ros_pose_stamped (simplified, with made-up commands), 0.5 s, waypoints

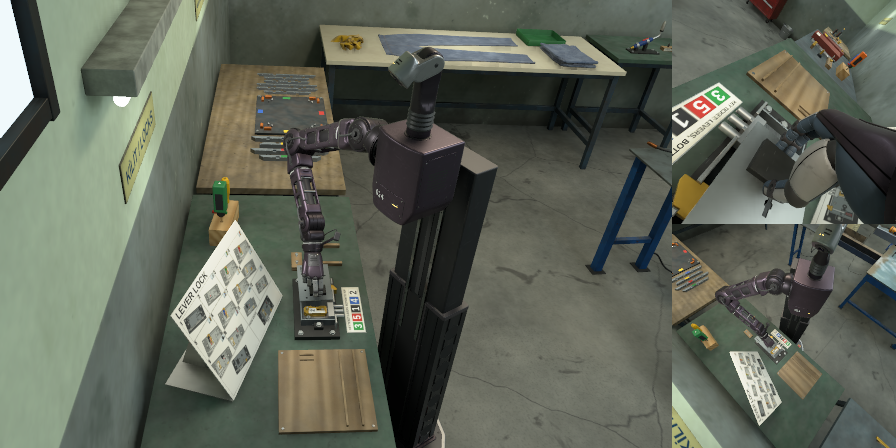R 223 -148 70, -3 2 -100, 50 86 0, 33, tips 11 17 104, 20 62 105, 5 62 105, -9 36 47, -18 35 42. Base. Camera 1017 941 1270, -50 -64 -58, -82 57 7
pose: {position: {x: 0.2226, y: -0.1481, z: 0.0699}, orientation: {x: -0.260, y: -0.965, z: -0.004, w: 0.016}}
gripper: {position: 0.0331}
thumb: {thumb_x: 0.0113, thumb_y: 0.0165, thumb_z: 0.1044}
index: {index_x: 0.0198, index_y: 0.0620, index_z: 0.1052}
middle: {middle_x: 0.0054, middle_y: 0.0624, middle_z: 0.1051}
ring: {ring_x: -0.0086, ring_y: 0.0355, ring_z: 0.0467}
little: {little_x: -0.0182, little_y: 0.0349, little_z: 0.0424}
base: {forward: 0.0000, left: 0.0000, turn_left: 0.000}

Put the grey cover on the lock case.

pose: {position: {x: 0.2466, y: -0.0984, z: 0.0635}, orientation: {x: -0.256, y: -0.967, z: 0.004, w: 0.008}}
gripper: {position: 0.0182}
thumb: {thumb_x: 0.0146, thumb_y: 0.0488, thumb_z: 0.0931}
index: {index_x: 0.0178, index_y: 0.0458, index_z: 0.1012}
middle: {middle_x: 0.0044, middle_y: 0.0459, middle_z: 0.0990}
ring: {ring_x: -0.0089, ring_y: 0.0349, ring_z: 0.0472}
little: {little_x: -0.0179, little_y: 0.0350, little_z: 0.0424}
base: {forward: 0.0001, left: -0.0006, turn_left: 0.000}
